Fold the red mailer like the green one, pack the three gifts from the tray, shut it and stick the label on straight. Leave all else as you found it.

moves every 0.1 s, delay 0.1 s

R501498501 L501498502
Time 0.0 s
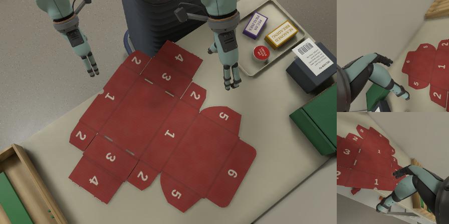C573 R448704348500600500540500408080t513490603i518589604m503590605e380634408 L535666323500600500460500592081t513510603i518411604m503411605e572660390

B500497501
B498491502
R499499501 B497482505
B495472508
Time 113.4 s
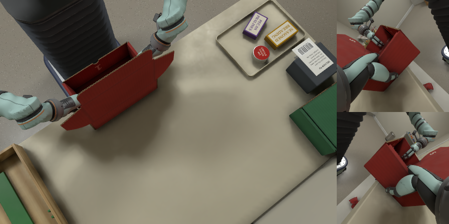C573 R436738321512599497581492559011t512531605i518554604m503555604e348699335 L486738356498599488581508558004t512461603i517445605m503445605e512693445

R498497499504499495500t504529486i499488496
R498497500504499495500
Rt504529485m500497499
hold
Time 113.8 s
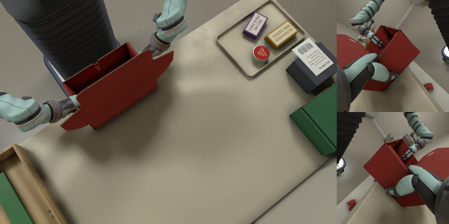C573 R436738320515599500580488559011t512530605i518553604m503554604e347699336 L486738356498599488581508558004t512461603i517445605m503444605e512693445

Lt501479489
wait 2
R498497499
R497496498
R496496498502499496500
R495497498
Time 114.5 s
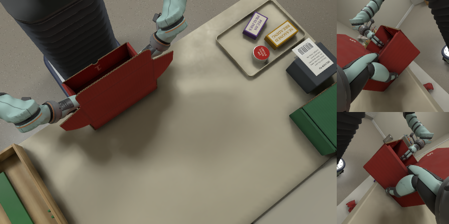C573 R436737320515599501580487559011t512531605i518554605m503555604e347699336 L486738356498599488581508558004t512461603i517445605m503444605e512693445

R496497498502499496500i499486495m501495498
R497498498t503526488i499483494m501492497
R497498498
hold
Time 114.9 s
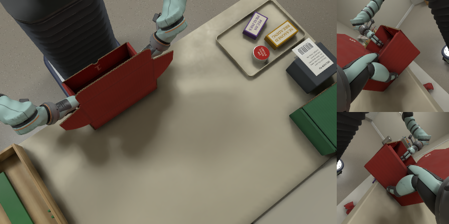C573 R435737320518598502579484559008t512534603i517555605m504556605e346700336 L486738356498599488581508558004t512461603i517445605m503444605e512693445

hold
Rt503525487i500483494m500492497
hold
hold
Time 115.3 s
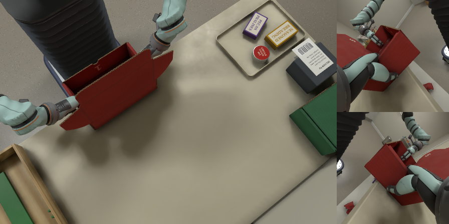C573 R435737320518598502579485559006t512535604i517554605m504555604e346700336 L486738356498599488581508558004t512461603i517445605m503444605e512693445

hold
hold
R499500500499500500500
R500503500498500503500
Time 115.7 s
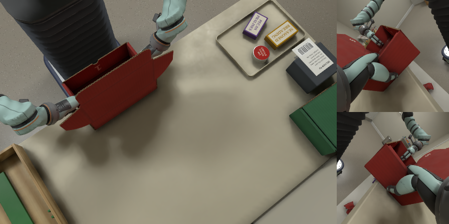C573 R435737320517598502579485559005t512535604i518553605m504554604e346700336 L486738356498599488581508558004t512461603i517445605m503444605e512693445

R500505501498500503500
R500506501497500503500
R500506501497500503500
R500507501498500502500
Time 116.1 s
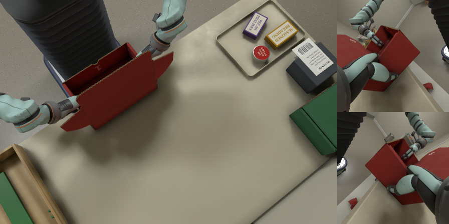C573 R435738319512599498580491559004t512537604i518553605m504553604e347699335 L486738356499599489581508558004t512461603i517445605m503444605e512693445

Ri499483493m500492497
Rt504525487i499484494m500493498
hold
hold
R500509501500500499500t503520490i500488495m500495498
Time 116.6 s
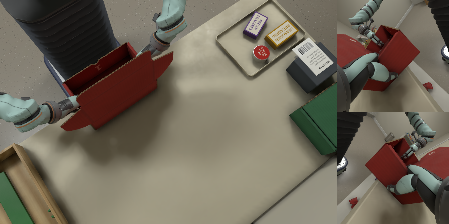C573 R435738319512599499580491559003t512537604i517553605m504554605e348699335 L486738356499599489581508558004t512461603i517445605m503444605e512693445

R499511501501500497500t502516493i500490497m500496499
R499513501t502514494i500492497m500497499
R500515501t502512495i500494498m500498499
R500516501499499501500t502511496
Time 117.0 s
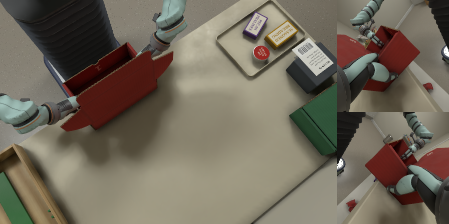C573 R435738320515599500580487559004t512536604i518552605m504553604e347699336 L486738357499599489581508558004t512461603i517445605m503444605e512693445

R500516501498499502500t502510497i500495499m500499500
R500517501497500503500t501509497i499496499
R500518501497500503500
R500518501497500503500
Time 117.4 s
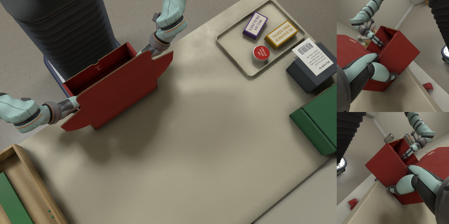C573 R435738320513599499580490559005t512535604i518553605m504554605e348699336 L486738357499599489581508558004t512461603i517445605m503444605e512693444

R499518501497500504500t501508497i500496499
R500518501497500504500
R500517501496500503500i500496499
R500512501498500501500 Lt502480489i501516494
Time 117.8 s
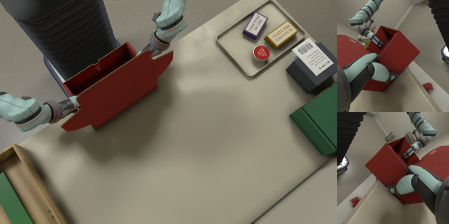C573 R435738320510599498581493559005t512536604i518553605m504554605e348698335 L486738357499599489581508558004t512461603i517445605m503445605e512693445

R500506501499500500500
R500505500
hold
R499506501
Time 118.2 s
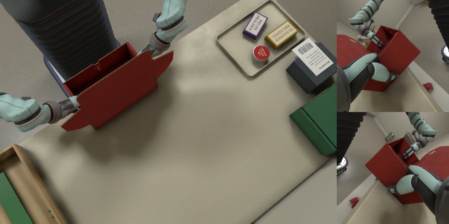C573 R435738320511599498581492559005t512536604i518554605m504554605e348699335 L486738356499599489581508558004t512461603i519445605m503445605e512693445

R499506501499500501500
hold
hold
R500501501498499501500t501509497i500495498e502504503 L501500501500499499500t501481490i498514495
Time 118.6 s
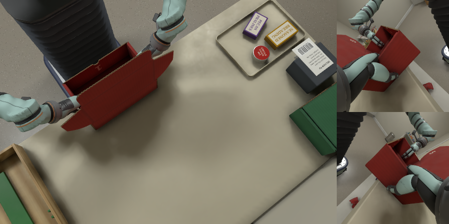C573 R435738320511599498581492559005t512536604i518554605m504555605e348698335 L486738356499599488581508558004t512461603i519445605m503445605e512693445

R501497499t502514494i500491497m500496498e503502501 L501498500t501483492i499512496m500508497
R506497493499500500500t502514494e509498497 L506497493t501485493i499511496m500507497
R511498486i499490497m500495498 L511498486500500500500t501486494i500510497
R513498483 L513498482t501487494i499509497m501506497
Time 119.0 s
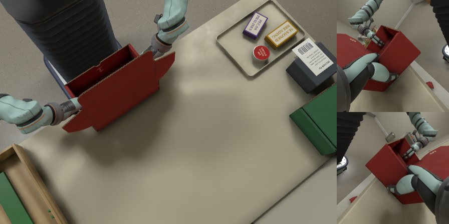C573 R437738317511599498580493559005t512537604i518554605m504555605e349699335 L488738354499599489581507559005t512462604i518445605m503445605e512693444

R512498483 L513498482i499508497
R513498484 L513498482t500488495
R513499483 L513498482
R513499483 L513499482i500507498m500505498
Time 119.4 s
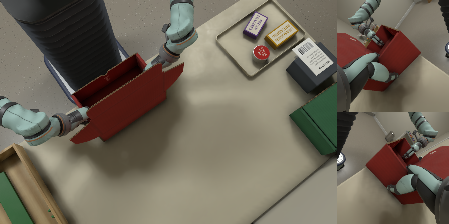C573 R443738309511599498580493559004t512537604i517554605m503554605e358696332 L494737345499599489581508558005t512463604i517446604m504445604e510691435

R513498483 L513499482
R513498483499501500500 L514499482500501499500t501488495
R512498484 L512498484m500506498
R507498491 L507498491i500508498
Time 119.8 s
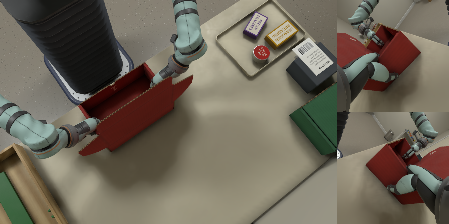C573 R449738301511599497580493559004t512537604i517554605m503554605e368692330 L501738337499599489581507558005t512463604i517445605m504445605e507687425

R502498498
L499498501
hold
hold
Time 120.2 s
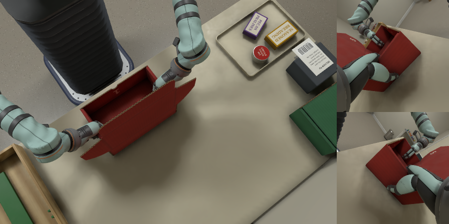C573 R450738299511599497581493559004t512537604i517554605m503554605e371690330 L502737335499599489581507558005t512463604i518445605m504445605e506686421

hold
L500500501
hold
R499498502
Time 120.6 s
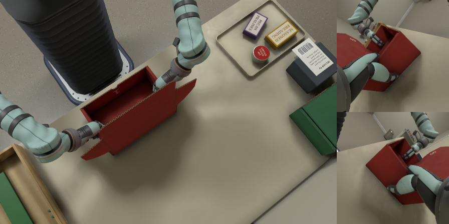C573 R450738299511599497581493559004t512537604i517554605m503554605e371690330 L502738335499599489581507558005t512463604i518445605m504445605e506686421

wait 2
Rt501513494
Rt500507497i500495498m500498499 Lt501494498i500504499m500503499
Rt501500500i500499500m500499500 Lt499500500i500501500m500501500
Rt500499500i500501500m500501500 Lt500501500i500499500m500499500
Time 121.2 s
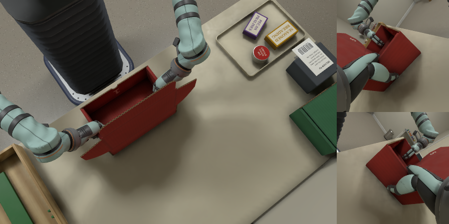C573 R450738299511599497581493559005t512537604i517554605m503555605e371690330 L502738335499599489581507558005t512463604i518445605m504445605e506686421

Rt500499500i500502500m500502500 Lt500502500i500498500m500498500
Rt500498500i500502500m500503500 Lt500502500i500498500m500498500
Rt500498500i500503500m500503500 Lt500503500i500497500m500497500
Rt500486500i500508500m500508500 Lt500513500i500492500m500492500
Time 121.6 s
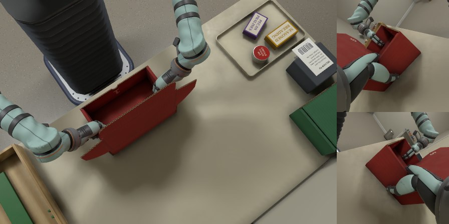C573 R450738299511599497581493559009t512534604i517557605m503557605e371690330 L502738335499599489581507558010t512465604i518443605m504443605e506686421

Rt500485500i500508500 Lt500516500i500491500m500492500
Rt500487500i500505500m500504500 Lt501514500i500494500m500495500
Rt500493500i501500500m500499500 Li500499500m500499500
Ri500497500m500497500 Li500502500m500502500
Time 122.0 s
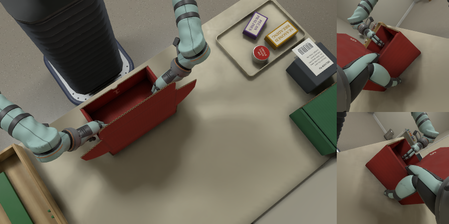C573 R450738299511599497581493559030t512521604i517564605m503564605e371690330 L502738335499599489581507558032t512479604i518435605m504435605e506686421

Rt500498500i500497500 Li500504500m500504500
R500496501 L499497501i500504500
R500492502501500499500 L497493500499500501500
R500484502 L497485500
